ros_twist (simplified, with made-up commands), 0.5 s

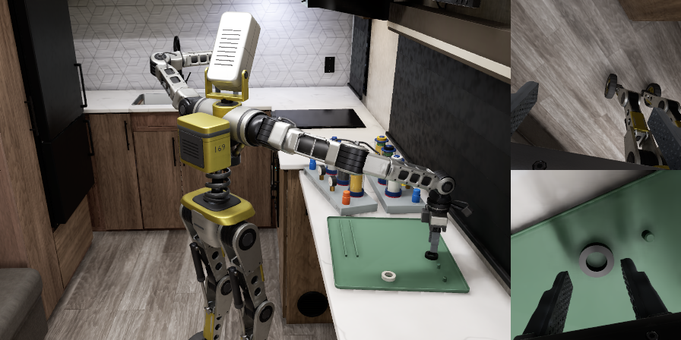R 290 -688 53, 0 0 -100, -83 -56 0, 50. L 359 395 295, 0 0 -100, 0 -100 0, 110. Base. Camera -1020 -1314 862, 62 69 -38, 74 -67 -1

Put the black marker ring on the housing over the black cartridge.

right_twist: {linear: {x: -0.002, y: -0.002, z: -0.059}, angular: {x: 0.00, y: 0.00, z: 0.00}}
right_gripper: {position: 0.050}
left_twist: {linear: {x: 0.000, y: 0.000, z: 0.000}, angular: {x: 0.00, y: 0.00, z: 0.00}}
left_gripper: {position: 0.110}
cmd_vel: {linear: {x: 0.000, y: 0.000}, angular: {z: 0.000}}
